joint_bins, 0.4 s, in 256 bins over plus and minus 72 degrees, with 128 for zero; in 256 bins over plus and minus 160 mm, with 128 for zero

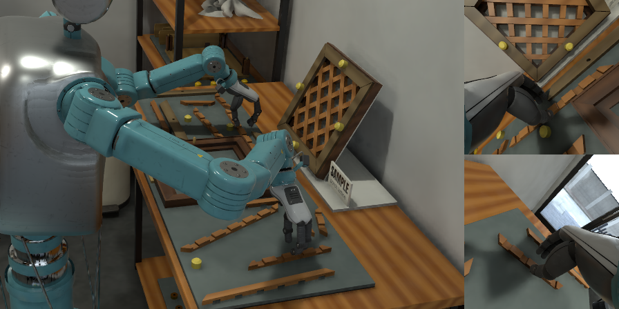R joints 82 52 -83 101 51 -111 135, 508 -373 56, 0 0 -100, 3 -100 0, 26, tips 15 26 124, 21 67 125, 4 67 125. L joints 52 19 -23 85 22 -80 15, 650 221 56, 0 0 -100, -100 10 0, 26, tips 15 -26 124, 21 -67 126, 4 -67 125. Torso joints 220. Base. Camera -177 -1454 965, 38 79 -48, 92 -39 8

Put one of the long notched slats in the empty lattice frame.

128 128 128 128 128 128 128 68 128 128 128 128 128 128 128 128 128 126 128 128 129 128 129 128 68 128 128 128 128 128 128 128 128 128 128 128 128 128
